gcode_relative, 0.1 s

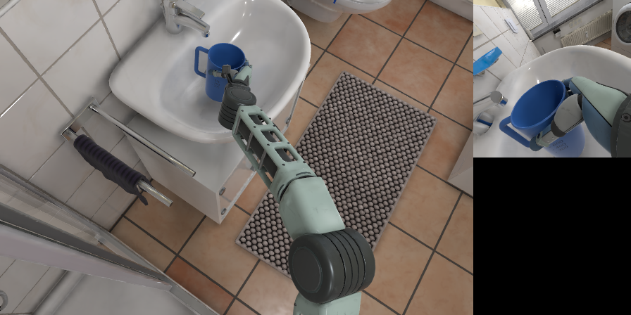R 920 -760 856, 86 -22 -45, -37 -89 -26, 81, tips 12 -12 102, 17 95 101, 3 93 104, -11 91 102, -23 89 84. Camera 561 -256 1746, 19 -31 -93, -83 -56 2

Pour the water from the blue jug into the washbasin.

G91 G1 X2.6 Y7.1 Z2.4 A2.4 B-1.5 C2.2 S78.5
